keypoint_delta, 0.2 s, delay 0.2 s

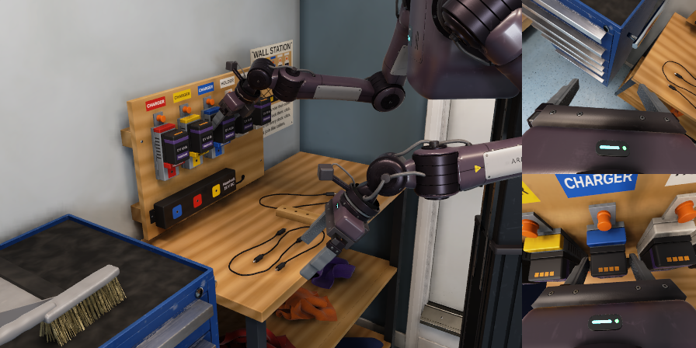R -123 423 1459, -56 73 39, 58 1 82, 74. L 73 495 831, -64 76 7, 9 -1 100, 110. Base. Camera 719, -1 37 93, 100 3 0

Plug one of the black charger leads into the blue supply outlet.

R503495498500501500500501500 L500500500496500460504499540 B500500500
